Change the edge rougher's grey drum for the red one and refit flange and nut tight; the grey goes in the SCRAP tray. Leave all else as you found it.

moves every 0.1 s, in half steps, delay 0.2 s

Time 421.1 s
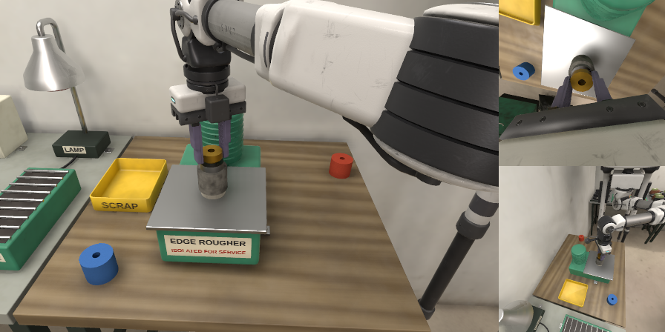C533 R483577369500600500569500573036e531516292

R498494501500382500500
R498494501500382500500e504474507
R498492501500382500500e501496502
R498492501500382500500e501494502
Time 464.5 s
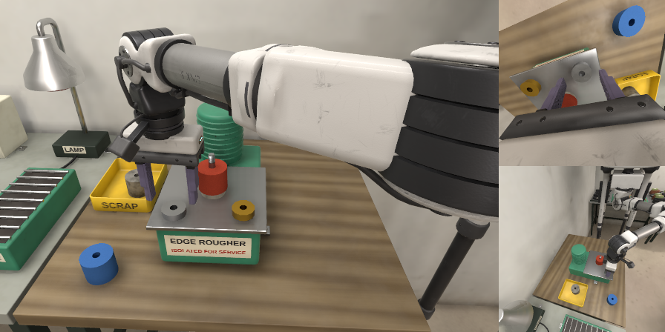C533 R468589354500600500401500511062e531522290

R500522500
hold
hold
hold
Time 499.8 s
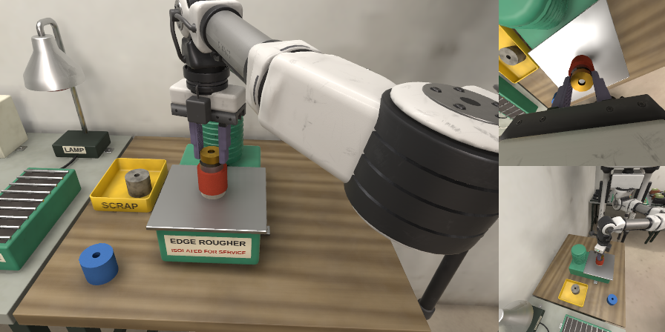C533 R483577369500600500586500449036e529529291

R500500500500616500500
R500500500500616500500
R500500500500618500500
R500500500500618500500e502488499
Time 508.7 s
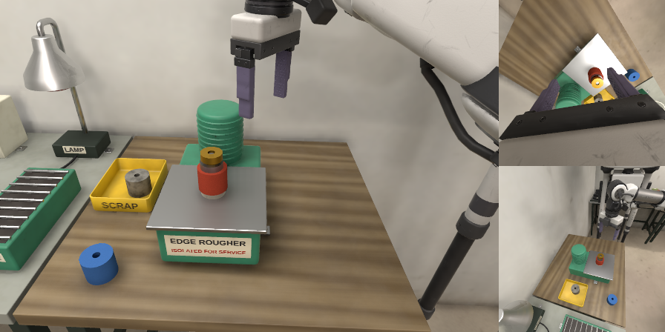C533 R505550365500600500445500416089e540512284

hold
hold
hold
hold
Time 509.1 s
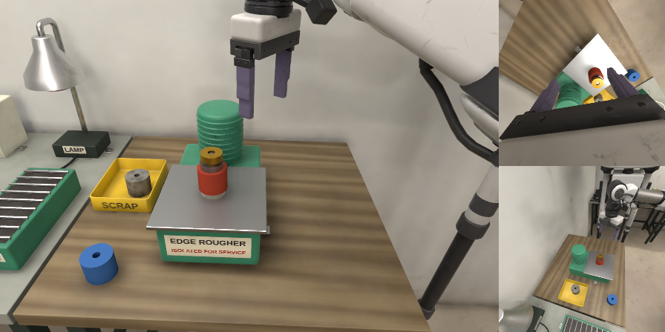C533 R505550365500600500445500417089e540512284

hold
hold
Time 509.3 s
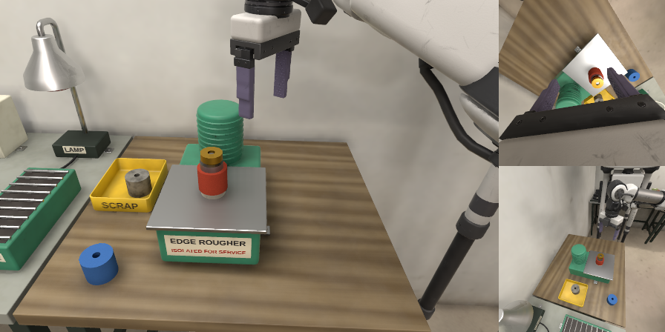C533 R505550365500600500445500417089e540512284

hold
hold
hold
hold
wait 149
done
